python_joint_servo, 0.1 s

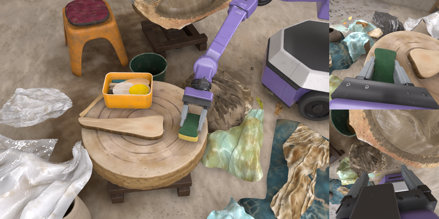R joints 110 -5 66 57 92 97 -154, 555 62 465, 0 0 -100, 0 -100 0, 94. L joints 85 -6 -59 75 19 -18 -93, 495 667 295, 3 82 -57, 100 -4 0, 50. Torso joints 211. Camera 397 1337 1107, 19 -65 -74, -96 -27 0
right.servo_j([1.919, -0.080, 1.149, 1.002, 1.598, 1.688, -2.693])
right.gripper.move(0.094)
left.servo_j([1.485, -0.111, -1.036, 1.310, 0.332, -0.321, -1.627])
left.gripper.move(0.050)
torso.move(0.211)

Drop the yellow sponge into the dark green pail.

right.servo_j([1.919, -0.082, 1.148, 1.000, 1.598, 1.689, -2.694])
left.servo_j([1.452, -0.084, -1.066, 1.157, 0.379, -0.524, -1.502])
left.gripper.move(0.047)
